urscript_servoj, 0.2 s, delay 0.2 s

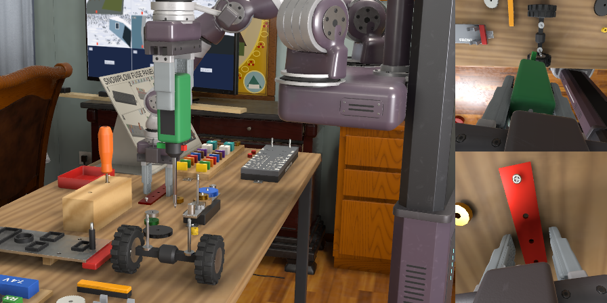R joints -25 68 27 52 0 32 -75, 495 14 12, 0 0 -100, 99 16 0, 49. L joints 63 0 26 113 0 41 -63, 197 460 314, -1 0 -100, 0 -100 0, 46. Torso joints 832. Base. Camera -306 1345 461, 41 -89 -22, -91 -42 2
servoj([-0.4339, 1.1865, 0.4796, 0.9034, 0.0025, 0.5666, -1.3029]) # right
rq_move(123) # right
servoj([1.1021, -0.0022, 0.4559, 1.9805, -0.0061, 0.7118, -1.0942]) # left
rq_move(130) # left
set_torso([0.832])
set_base([0.000, 0.000, 0.0000])

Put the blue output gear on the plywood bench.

servoj([-0.4344, 0.9762, 0.5082, 1.0411, 0.0022, 0.6101, -1.3019]) # right
servoj([1.1023, -0.0043, 0.4544, 1.9810, -0.0060, 0.7147, -1.0945]) # left
rq_move(157) # left
set_base([0.000, 0.000, -0.0001])
